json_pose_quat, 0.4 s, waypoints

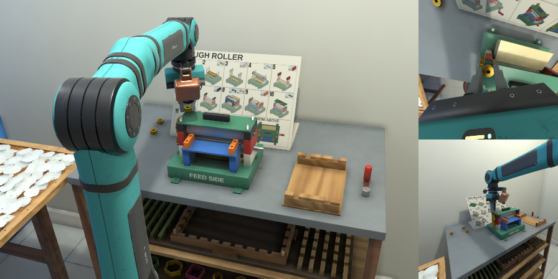R 608 -109 181, 0 0 -100, 11 -99 0, 23. Base. Camera -545 -185 737, 86 1 -50, -2 -100 -5
{"arm": {"position": [0.608, -0.109, 0.181], "rotation": [0.001, 0.998, 0.055, 0.000], "gripper": 0.023}, "base": [0.000, 0.000, 0.000]}

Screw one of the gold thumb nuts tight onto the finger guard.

{"arm": {"position": [0.608, -0.110, 0.181], "rotation": [0.001, 0.999, 0.054, 0.000], "gripper": 0.033}}
